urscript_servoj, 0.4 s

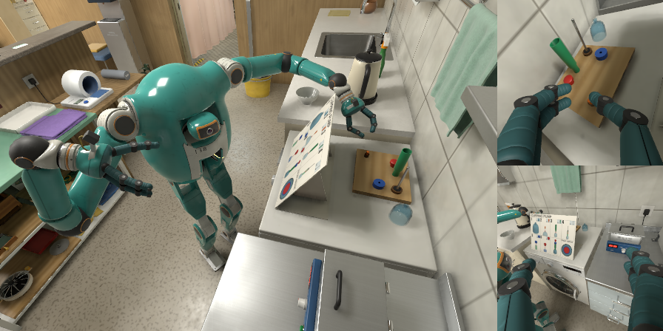R joints 28 54 47 131 -69 93 -88, 330 -278 372, 54 76 -37, 80 -60 -6, 126, tips 0 -75 146, 12 74 147, -12 74 147. L joints 9 82 -1 98 -96 37 -127, 536 494 138, 79 -17 -59, -50 -74 -45, 25, tips 0 21 145, 12 -20 147, -12 -20 147. Torso joints 482. Base. Camera 827 -385 777, -55 46 -70, 69 72 -7
servoj([0.4818, 0.9418, 0.8127, 2.2808, -1.2121, 1.6250, -1.5311]) # right
rq_move(0) # right
set_thumb([0.000, -0.075, 0.146]) # right
set_index([0.012, 0.074, 0.147]) # right
set_middle([-0.012, 0.074, 0.147]) # right
servoj([0.1536, 1.4230, -0.0167, 1.7086, -1.6782, 0.6414, -2.2134]) # left
rq_move(205) # left
set_thumb([0.000, 0.021, 0.145]) # left
set_index([0.012, -0.020, 0.147]) # left
set_middle([-0.012, -0.020, 0.147]) # left
set_torso([0.482])
set_base([0.000, 0.000, 0.0000])

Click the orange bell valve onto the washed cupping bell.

servoj([0.1462, 1.3207, -0.0894, 1.6654, -1.7385, 0.5495, -2.2757]) # left
set_base([0.000, 0.000, 0.0003])
